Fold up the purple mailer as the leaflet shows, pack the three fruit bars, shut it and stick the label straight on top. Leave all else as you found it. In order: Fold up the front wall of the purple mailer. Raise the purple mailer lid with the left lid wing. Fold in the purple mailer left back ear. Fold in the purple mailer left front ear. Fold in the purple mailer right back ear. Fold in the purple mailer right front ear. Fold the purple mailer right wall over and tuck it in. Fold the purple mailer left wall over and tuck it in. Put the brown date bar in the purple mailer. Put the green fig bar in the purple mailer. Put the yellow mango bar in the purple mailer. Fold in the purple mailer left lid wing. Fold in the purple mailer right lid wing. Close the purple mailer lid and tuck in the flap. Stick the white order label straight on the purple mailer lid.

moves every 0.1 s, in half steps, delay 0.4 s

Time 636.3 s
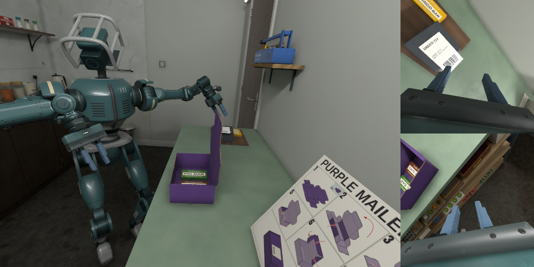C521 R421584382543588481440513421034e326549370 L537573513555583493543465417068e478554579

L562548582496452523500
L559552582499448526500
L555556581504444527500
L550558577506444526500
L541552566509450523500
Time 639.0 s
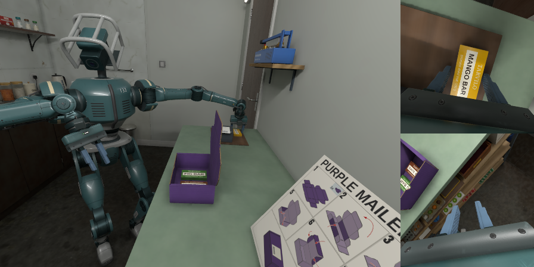C521 R421584382543588481440513421034e326549370 L569615560500597526600500499066e496548555

hold
L500500500500500500497
hold
L500500500500500500497
hold
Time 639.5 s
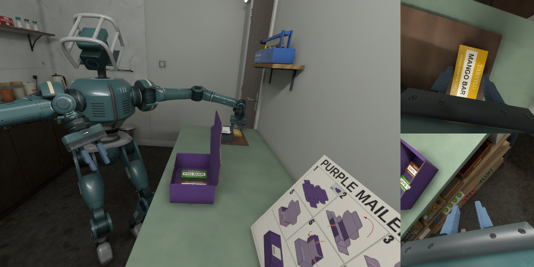C521 R421584382543588481440513421034e326549370 L570615560501597526600500499059e496548555

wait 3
L500480500
L503456497500502500500
L513430482497506492500
L523414464491510482500
L527408444487512476500
L523412430485516471500
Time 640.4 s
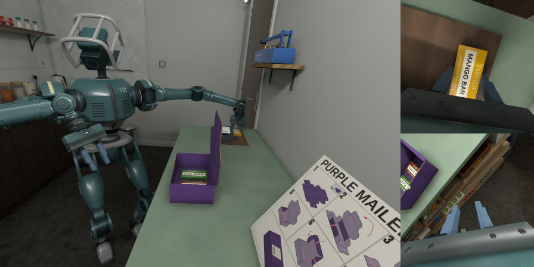C521 R421584382543588481440513421034e326549370 L570614560500597526600500499056e496547556

L505416423486520470500
L485416422488520471500
L467422419490522475500
L455430417493522478500
L442440419496522480500
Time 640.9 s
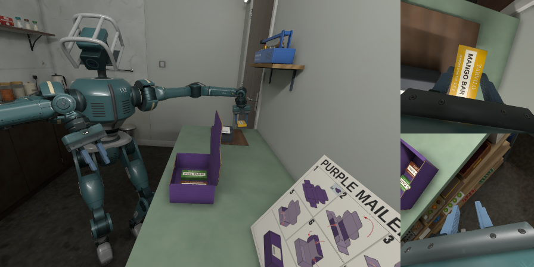C521 R421584382543588481440513421034e326549370 L575593549518597517598483490056e493544561

L431448420499522483500
L423458421500522484500
L420464421502520486500
L417472422503520490500
L413480420506522492500
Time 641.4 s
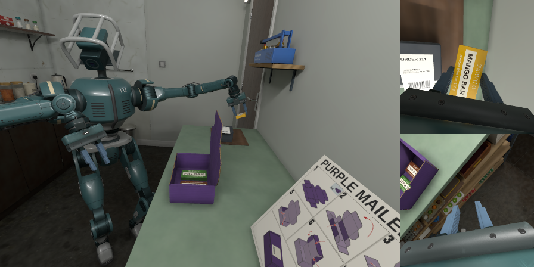C521 R421584382543588481440513421034e327549370 L566573528542591503588460474056e487546570

L411488419508522494500
L410492421510520495500
L410496421511522496500
L410498421510522498500e524464457
L414500419510522498500
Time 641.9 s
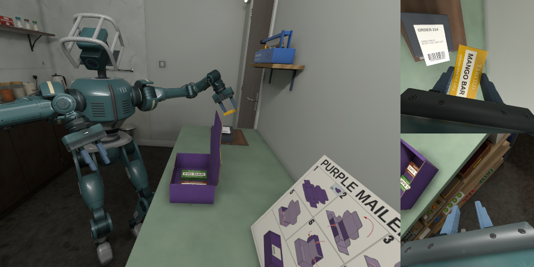C521 R421584382543588481440513421034e327549370 L545564508553585496576451457056e486547572

L415500417510524498500
L417510416513524500500
L421516414514524502500
L426520411516524503500e523448402
L429524408517526504500e517450394
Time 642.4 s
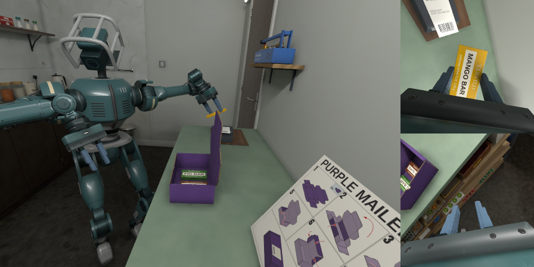C521 R421584382543588481440513421034e327549370 L522562487556583493564452440056e492539563

L437528407518526507500e511462388
L445536404519528508500e507476387
L458542401519530511500e501488388
L469546397519532511500e496500391
L480550397518532513500e490510397
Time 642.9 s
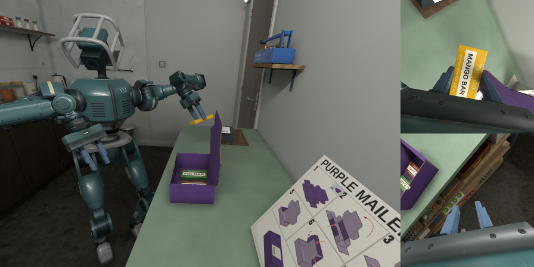C521 R421584382543588481440513421034e327549370 L502567464553584492549462421056e498527539

L492552396518532516500
L507550396518534518500
L524548397518534518500
L534556408514530517500
L535566425511524515500
